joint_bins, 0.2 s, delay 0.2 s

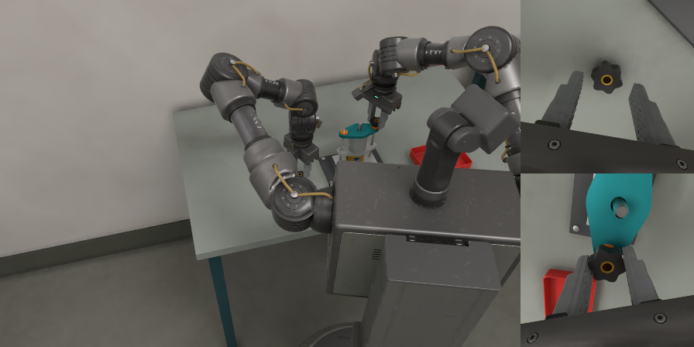R joints 127 -14 -127 79 -49 43 -128, 529 48 195, 0 0 -100, 70 71 0, 31. L joints 110 36 -125 121 -62 2 126, 451 266 47, 0 0 -100, -70 -72 0, 48. Torso joints 683. Base. Camera -578 223 1172, 66 11 -74, 12 -99 -4

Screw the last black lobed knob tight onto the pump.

120 131 143 122 105 119 203 52 128 128 128 128 128 128 128 110 128 128 128 128
